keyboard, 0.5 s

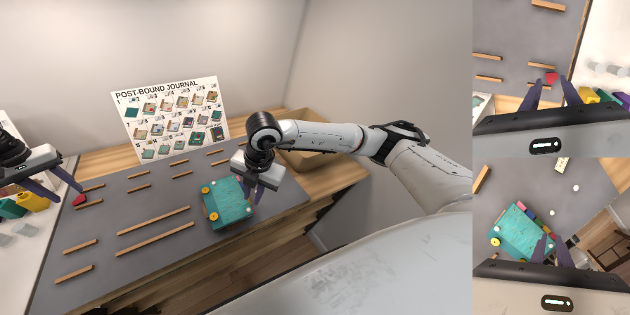R 51 448 249, 0 100 0, 87 0 -50, 24. L -551 453 268, 0 100 0, -75 0 -67, 49. Base. Camera 528, 0 73 69, 100 0 0

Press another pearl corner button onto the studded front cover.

R> d24 f5 w54 q8
